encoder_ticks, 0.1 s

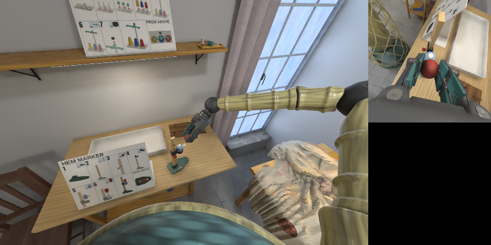R joints 107 36 62 111 -45 -50 110, 611 26 268, -31 53 -79, 87 50 -1, 37. Torso joints 764. Camera 133 7 819, 73 7 -67, 9 -100 0
3263,2462,2752,3310,1538,1484,3298,37,764

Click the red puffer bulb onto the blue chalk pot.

3265,2452,2749,3315,1537,1496,3307,0,764
